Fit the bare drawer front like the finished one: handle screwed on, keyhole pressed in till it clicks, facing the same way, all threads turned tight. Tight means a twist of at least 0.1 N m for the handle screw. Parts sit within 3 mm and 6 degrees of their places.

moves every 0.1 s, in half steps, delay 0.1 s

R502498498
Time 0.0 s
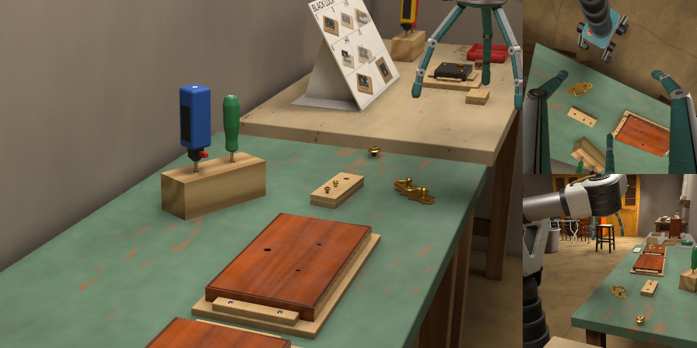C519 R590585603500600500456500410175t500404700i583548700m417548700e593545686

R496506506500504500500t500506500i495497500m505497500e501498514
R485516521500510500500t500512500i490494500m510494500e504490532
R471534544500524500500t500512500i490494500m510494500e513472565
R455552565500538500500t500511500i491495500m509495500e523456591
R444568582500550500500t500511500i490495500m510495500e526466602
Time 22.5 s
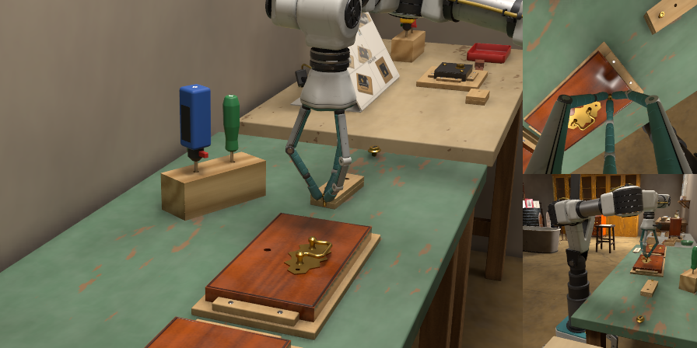C519 R526620567500600501600500496008t500490699i510505699m492504699e565548646

R488542423
R495540456
R499530482
hold
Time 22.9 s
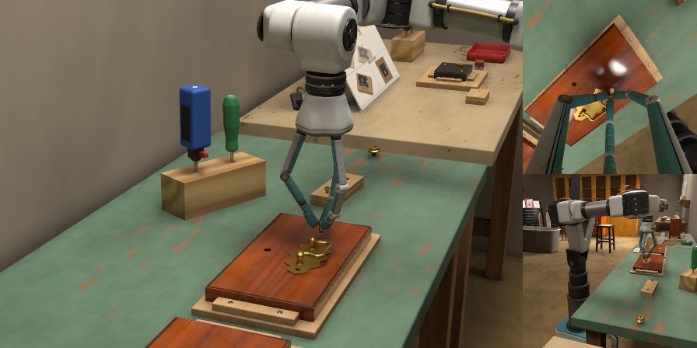C519 R524626558500600500600500496008t500490699i510505699m492504699e560552639

R502506496
hold
hold
Rt500504498i495496498m505497498
R498502498t500505498i494496498m506496498
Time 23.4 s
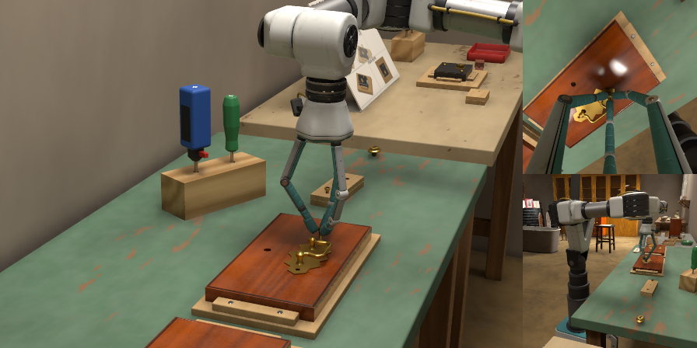C519 R524627557500600500600500496008t500490699i510505699m492504699e560552639

R498504498i493495498
R498506498t500504499i494496498
R498506498i495497498m505497498
R500506498
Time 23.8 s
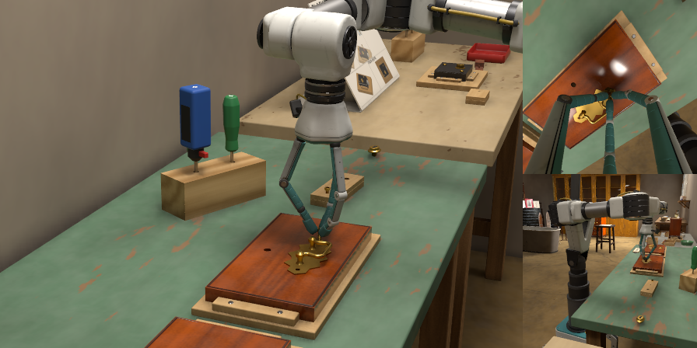C519 R524628558500600500600500496007t500490699i509505699m492504700e559553639

hold
hold
R500500498
R500502498
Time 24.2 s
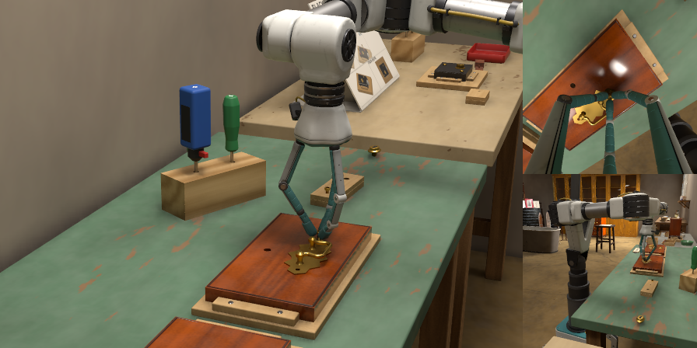C519 R524629558500600500600500496007t500490699i510505699m492504700e559553639

hold
R502502498
R502502498
R502502498
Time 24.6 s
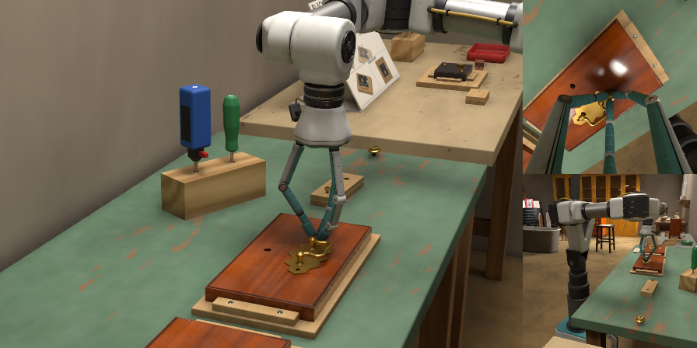C519 R524630558500600500600500496007t500490699i510505699m492504700e559553639

R502502498
R502504498
R502506498
R502510498
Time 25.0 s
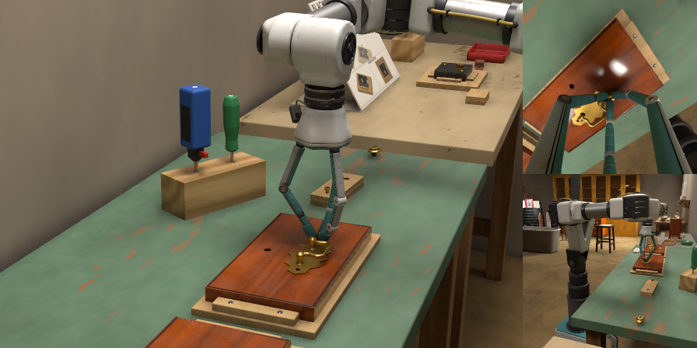C519 R524631558500600500600500496007t500490699i510505699m492504700e559554639

R500510496
R500508496
hold
hold
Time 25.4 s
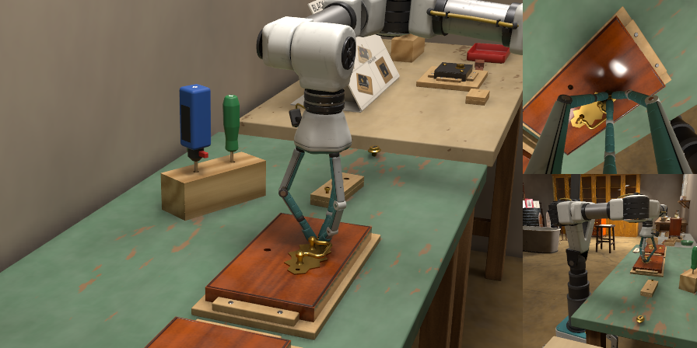C519 R524632558500600500600500496007t500490699i510505699m493504699e559555639

R502500498
hold
hold
Rt500502500i497498499m502499500
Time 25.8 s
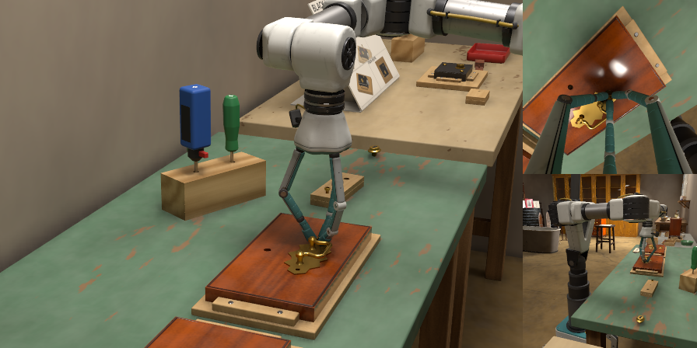C519 R524632558500600500600500496007t500490699i510505699m493504699e559555639

R502498498t500501500i500501500m500501500
Rt500499500i501501500m499501500
R500496498t500498499i502501500m498501500
R500494498t500498500i502501500m498501500
R500488498t500497500i503501500m497502500
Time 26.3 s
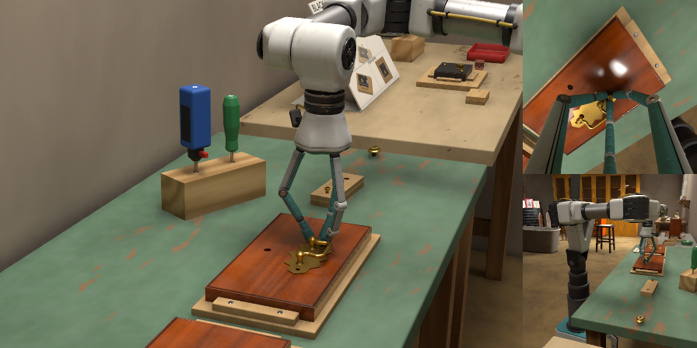C519 R524632558500600500600500496011t500488699i511506699m491505699e559555639

R502470496t500496500i503502500m494503500
R502452502t500496500m495503500
R506436530500504500500
R509430568500508500500
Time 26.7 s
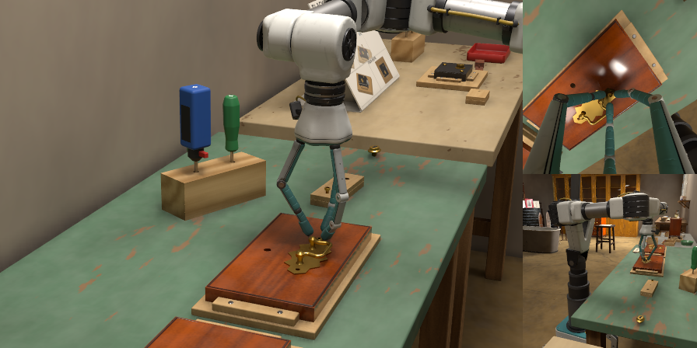C519 R524626559500600500600500496021t500483699i515508699m485508699e560552640

R516440605500522500500
R518456631500534500500
R521474645502544498500
R521488649502550498500e603494597
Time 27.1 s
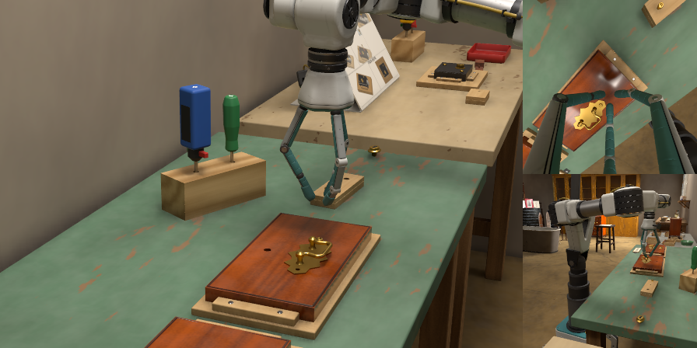C519 R526619577500600500598500481021t500483699i515508699m485508699e572549653

R521498651502554498500
R521506651502556500500
R521516651500556500500
R521524649500554500500
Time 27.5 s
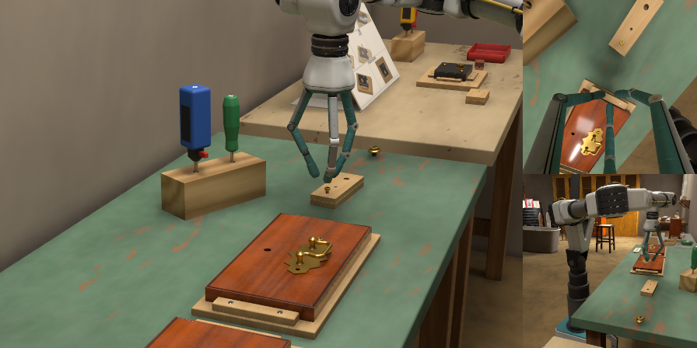C519 R529619600500600500589500454021t500483699i515508699m485508699e588549666

R520536635500548500500
R516542615502538500500
R512544581502524500500
R508540552
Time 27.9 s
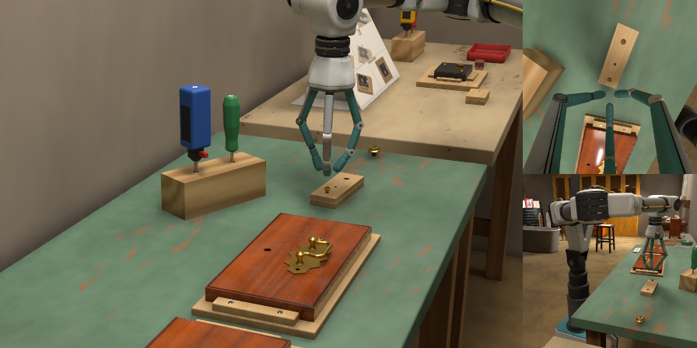C519 R532625619500600499577500436021t500483699i515508699m485508699e602553674

R504528524
R503516510502502500500
hold
hold
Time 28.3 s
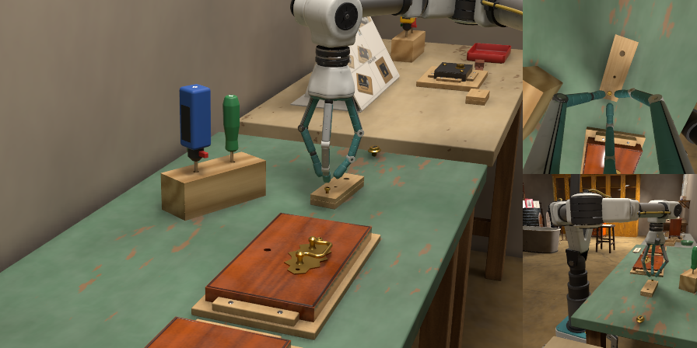C519 R532629623500600500575500434021t500483699i515508699m485508699e604555675

hold
hold
R500510496
R500524496
R500532496
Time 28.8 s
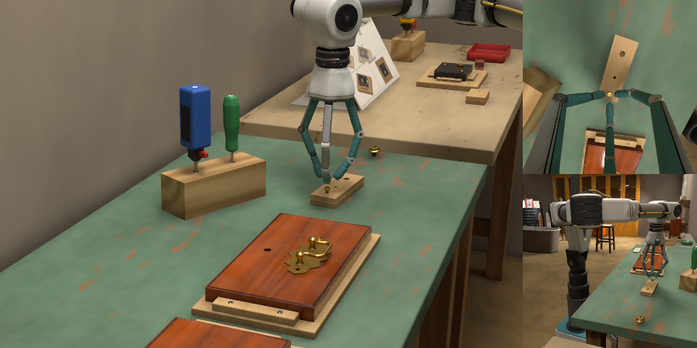C519 R532630623500600500575500434021t500483699i515508699m485508699e604555675

R500532496t500502500i498499500m502499500
R500522496t500504500i496498500m504498500
Rm504498500
R500504498t500504500i496498500m504498500
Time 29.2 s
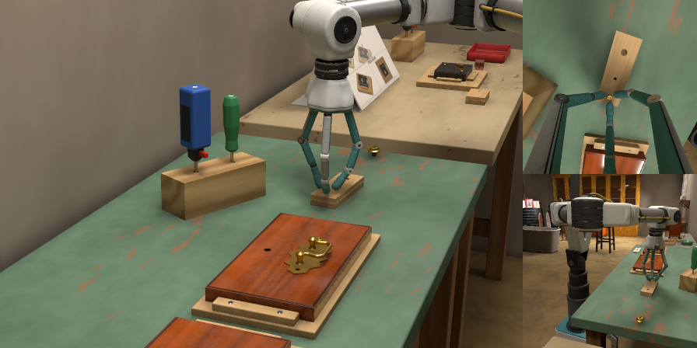C519 R532635623500600500575500434014t500487699i511507699m488507699e603558675

Rt500504500i496498500m504498500
Rt500504500i496498500m504498500
Rt500504500i496497500m504497500
Rt500502499i496498498m504498498
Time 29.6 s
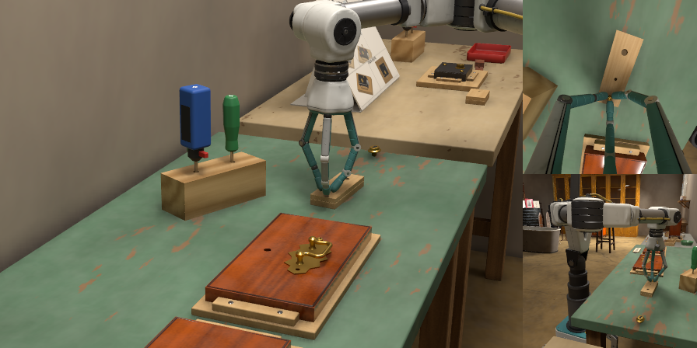C519 R532635623500600500575500434009t500490699i509506700m491506700e603558675

hold
hold
Ri497498499m503498499
hold
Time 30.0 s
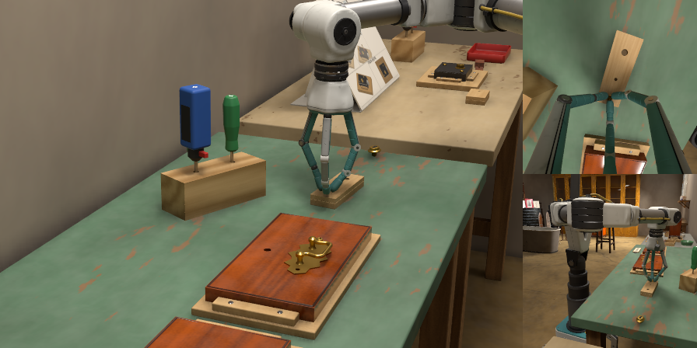C519 R532635623500600500575500434008t500489699i508505699m491505699e603558675

hold
R502484496
R502468496
R499448488e496474496
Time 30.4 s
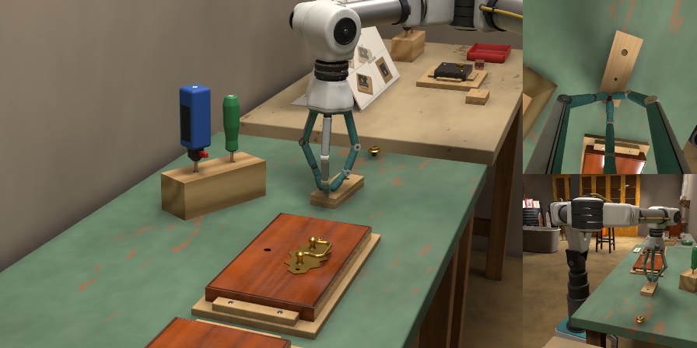C519 R532634623500600500575500434008t500489699i509505699m491505699e603557675

R498436474
R490428443
R483426409
R477430377
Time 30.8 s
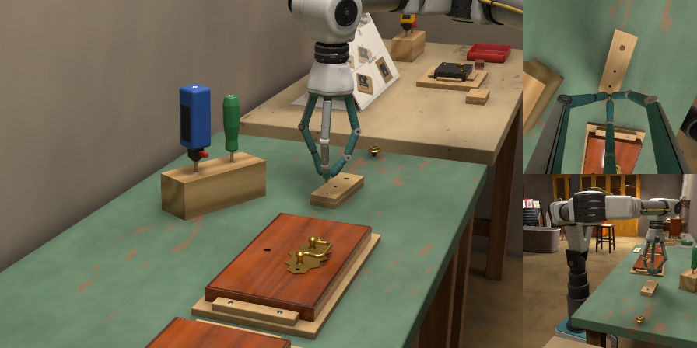C519 R531624617500600500575500434008t500489699i509505699m491505699e599552673

R474440360
R473450350e397466429
R473460346e398470423
R473468344e397474413
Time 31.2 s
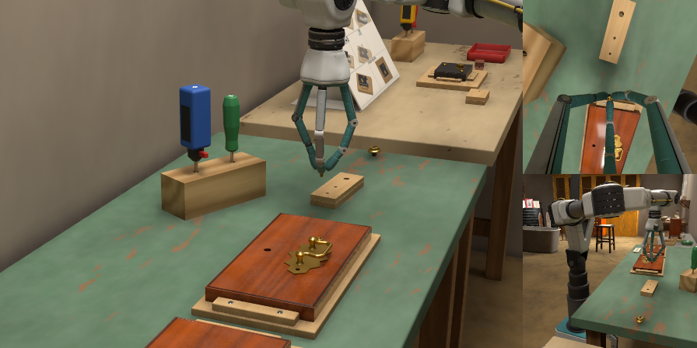C519 R526616595500600501575500434008t500489699i509505699m491505699e583547662

R472474342e401478407
R472480342e404478399
R472486342
R472492340
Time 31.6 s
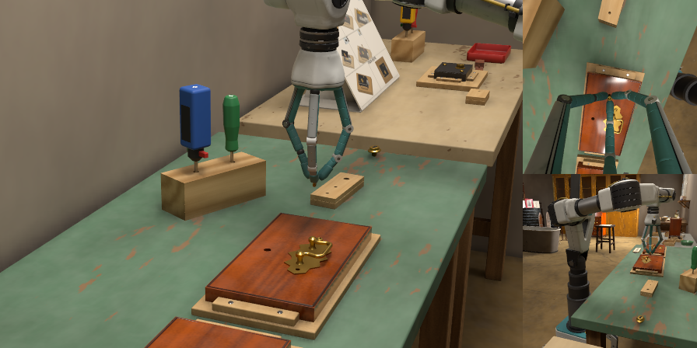C519 R522613571500600501575500434008t500489699i509505699m491505699e567543647

R472500340
R472510342
R473522348
R477538371
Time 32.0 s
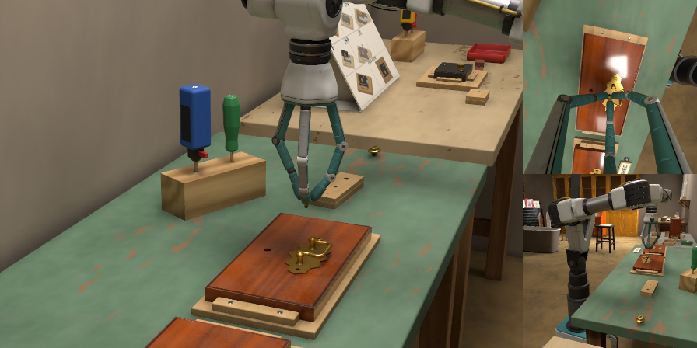C519 R517614547501600501575500434008t500489699i509505699m491505699e555542627

R483550399i498498499m502497499
R489554437
R496554466498500500500
R499550486
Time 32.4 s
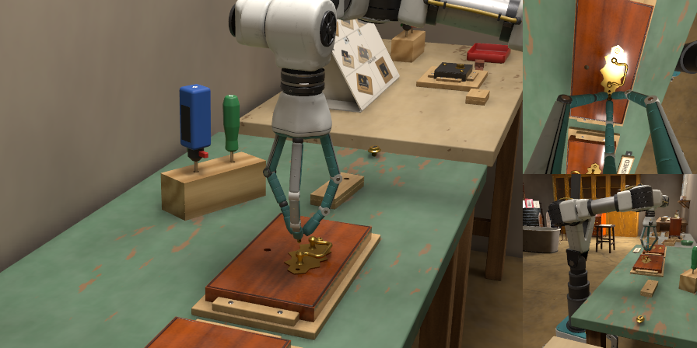C519 R515621535501600500575500434008t500489699i509505699m491504699e549546616

R502544494
R502530496
hold
hold
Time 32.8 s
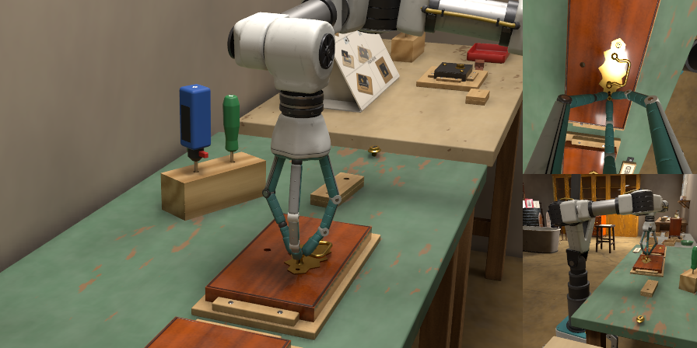C519 R515627534501600500575499434008t500489699i509505699m491504699e549549616

hold
hold
R502500500t500504499i496497498m505498498
R502502500t500505499i494496498m506497498
R500506502m507497498
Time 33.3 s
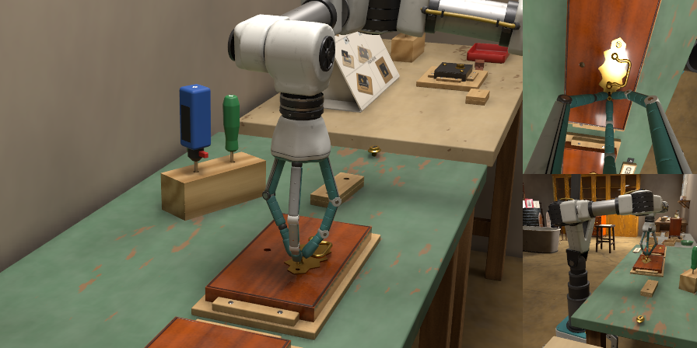C519 R515627534500600500575499434008t500489699i509505699m491505699e549549616

R500508502t500505498
R500508500
hold
R502502498
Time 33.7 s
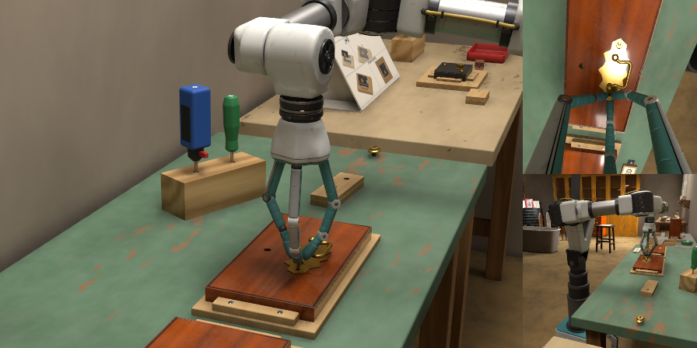C519 R515629535500600500575499434007t500490699i509505699m492505699e549550617

R502502498
R502502498m505495498
R502502498
R502502498
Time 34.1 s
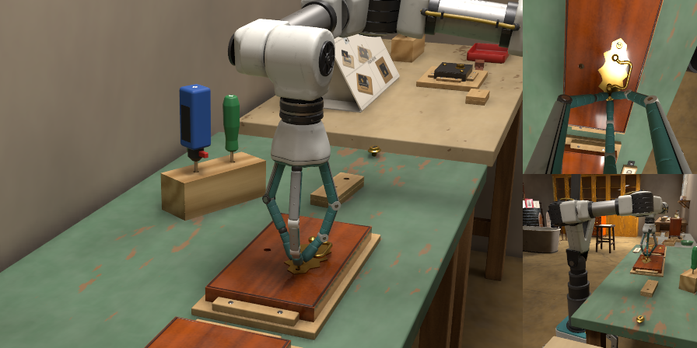C519 R515629535500600500575499434007t500490699i509505699m492505700e549550617

R502504498
hold
R500504498
R500504496t500504499m507497497
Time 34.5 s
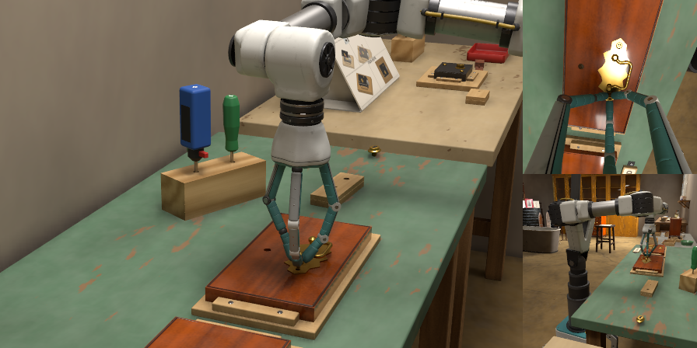C519 R515630535500600500575499434007t500490699i508505699m491504700e549551617

R500506496
R502508496
R502510496t500503499i495497498
R502510496
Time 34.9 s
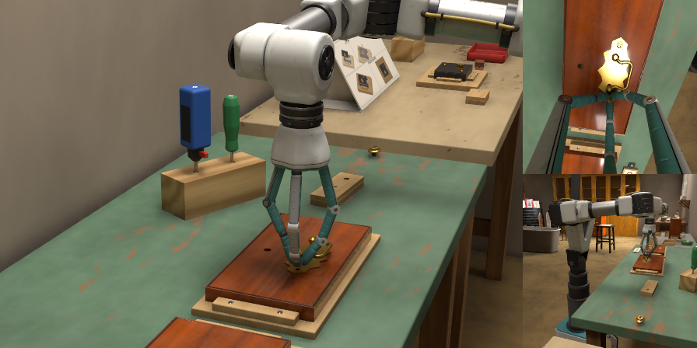C519 R515631535501600500575499434002t500492698i507503699m494503698e549551617

R502508496
Rt500503499
hold
hold
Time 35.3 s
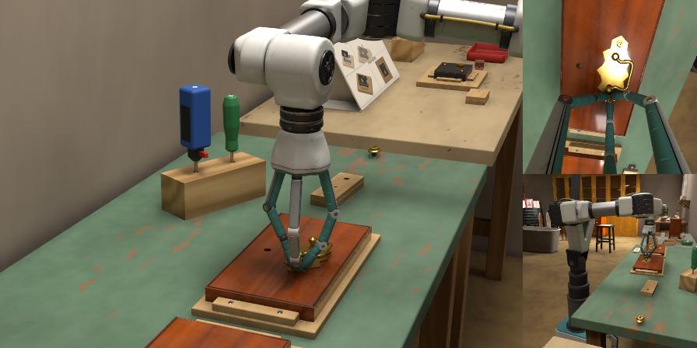C519 R515632535500600500575499434002t500492698i506503699m494503698e549552616

R502496498
R500492498i496498498m503498499
Rt500501500i499499500m501499500
Ri499500500m501500500
Rm501500500
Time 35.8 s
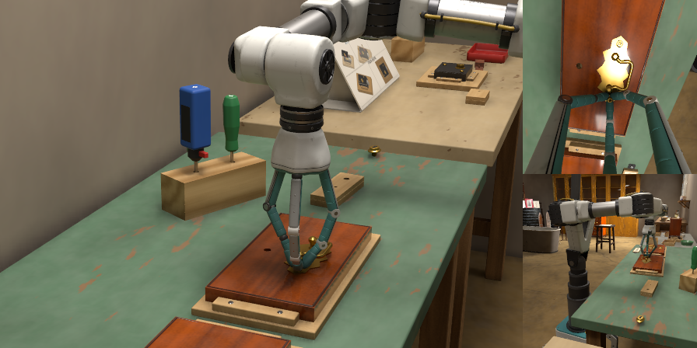C519 R515632535500600500575499434002t500492698i506503699m494503698e549552616

Rt500501500i499499500
R502498498
hold
Ri498499499m501499499
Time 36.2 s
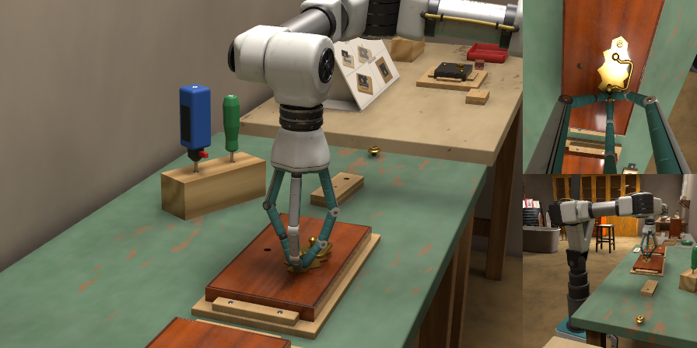C519 R515631535500600500575499434003t500491699i507504699m494504699e549551617

Rt500501499
Ri498498499m502499499
Ri498498499
Rt500502499m502499499
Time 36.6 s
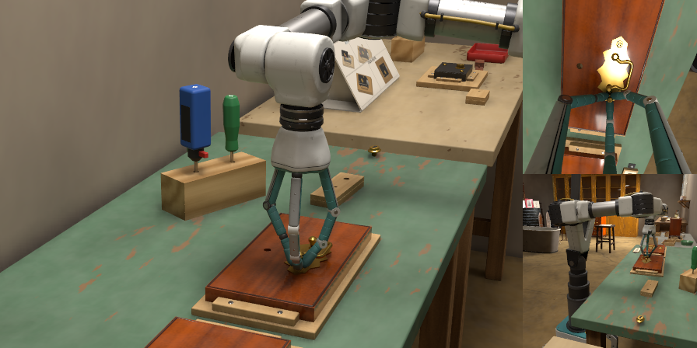C519 R515631535500600500575499434003t500491698i507504699m494504698e549551617

Rm502498499
hold
R502500496t500502500i497498499
R502502494
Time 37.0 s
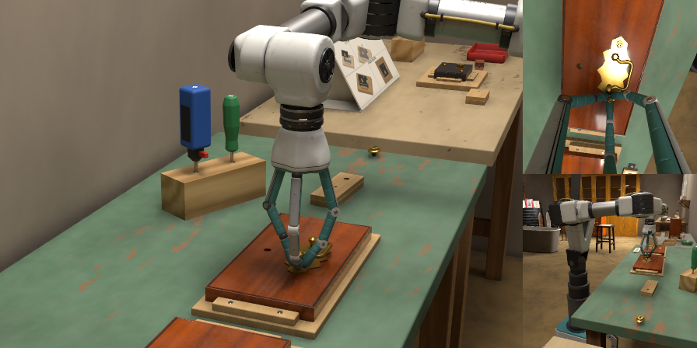C519 R515631535500600500575499434003t500492698i507503699m494503698e549551617

Ri497498498m503499499
R500504494t500501499i498499498m501499499
hold
Ri499499499
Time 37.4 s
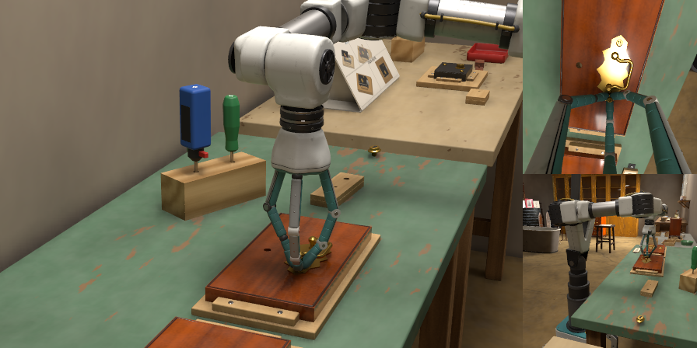C519 R515632534500600500575499434003t500491698i507503698m494503698e548552616

Rt500501500m501500500
R502500498t500499500i500500499m500501500
hold
Rt500499500i501500500m499501500
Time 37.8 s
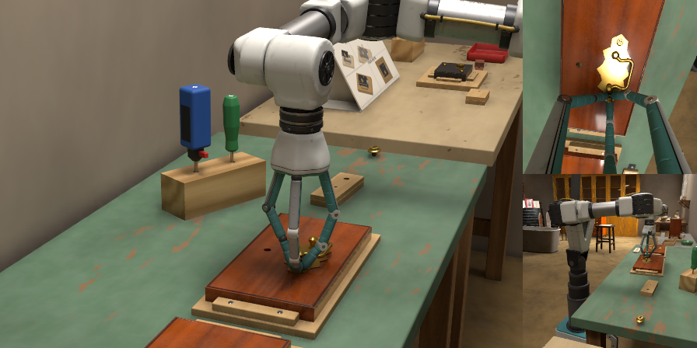C519 R515632534500600500575499434004t500491698i507504698m494504698e548552616

Rt500499500
R500498500i501501501
Rt500499501i502502501m498501501
R500496502t500496501i505504501m495503501
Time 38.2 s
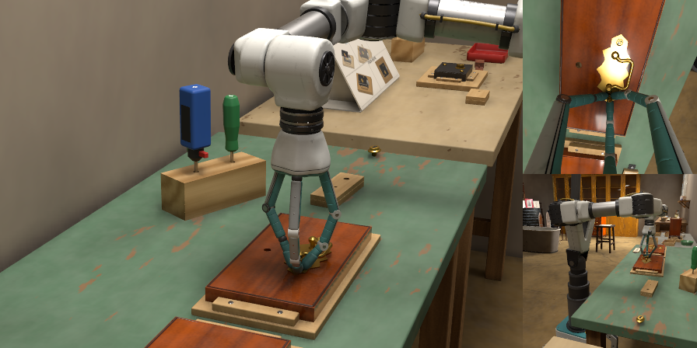C519 R515632534500600500575499434006t500490698i508504698m493504698e548552616

Rt500494501i506504501m493504501
R500496500t500493501i505503501
R500494498
R502490498t500499500
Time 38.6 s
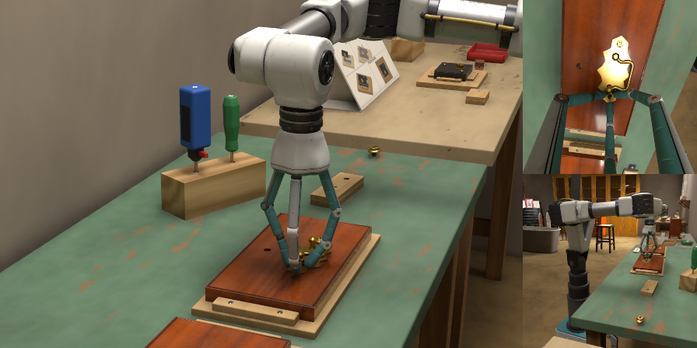C519 R515632535500600500575499434020t500483699i513508699m486508699e549552616

R502484498i502501500m499500500
R502478498
R500472498
R500470498
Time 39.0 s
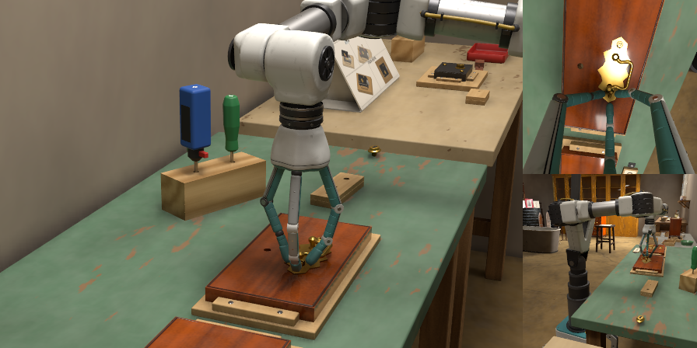C519 R515630535500600500575500434022t500483699i515509699m485508699e549550617

hold
R502486498
hold
hold
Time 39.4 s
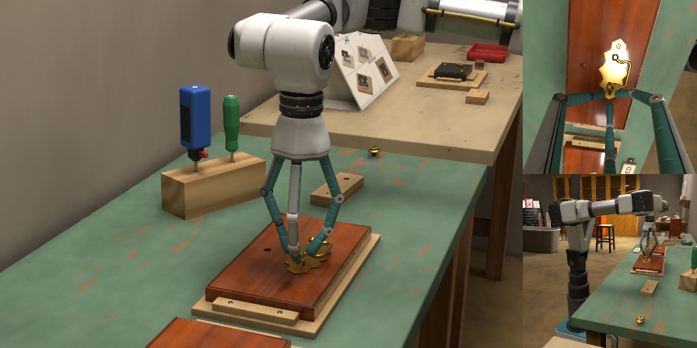C519 R515627535500600500575499434022t500483699i515509699m485508699e549549617

hold
hold
R498480502
R495458508500502500500
R484428527500506500500
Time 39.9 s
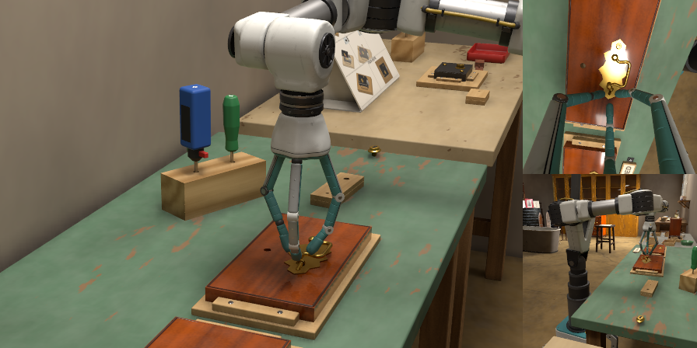C519 R514625535501600500575499434022t500483699i515509699m485508699e549548617

R475408548500510500500t500496500i503501500m497502500
R463398573500516500500t500491500i507504500m492505500
R455400592502522500500t500486500i512507500m488507500
R447404602502528500500t500484500i514508500m485509500
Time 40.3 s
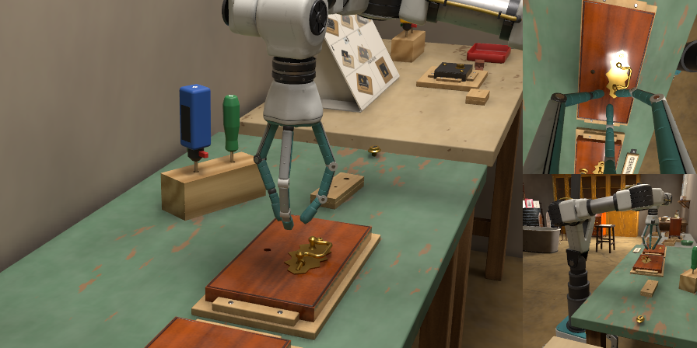C519 R510612543500600500571499430034t500476699i520511699m480512699e553541623

R444412610502530500500t500485500i514508500m486508500
R442418615500532500500i509505500m491505500
R440424619500532502500
R439428621500534502500
